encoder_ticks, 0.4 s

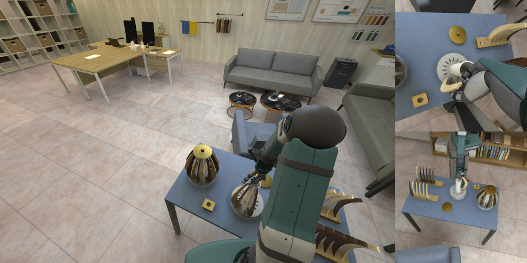R joints 23 31 123 26 59, 434 -122 1080, -8 60 -80, 11 -79 -60, 15, tips 16 25 124, 15 69 125, 6 41 68. Torso joints 861. Base. Camera 24 168 1820, 75 -4 -66, -6 -100 0
2315,2398,3450,2342,2719,15,16,25,124,15,69,125,6,41,68,861,0,0,2048

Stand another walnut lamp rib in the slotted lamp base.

2362,2317,3479,2393,2763,17,15,25,124,15,69,125,6,43,74,861,0,0,2048
